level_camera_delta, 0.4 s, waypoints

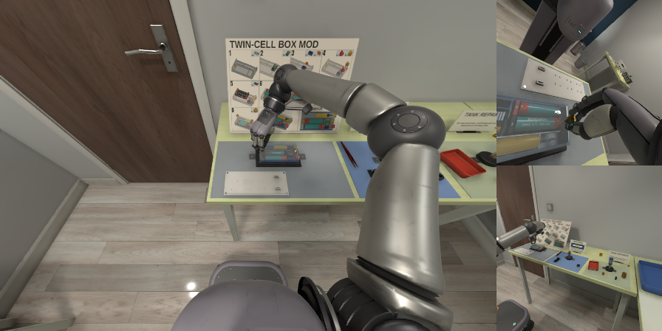R 44 399 357, -4 100 -4, -65 -5 -76, 7, tips 12 26 105, 20 46 105, 5 45 104, -8 36 47. Base. Camera 456, 0 82 58, 100 0 0

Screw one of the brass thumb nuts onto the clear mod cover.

R502504502500500500493t502509497i498494497m500498499r500499501 B500500500
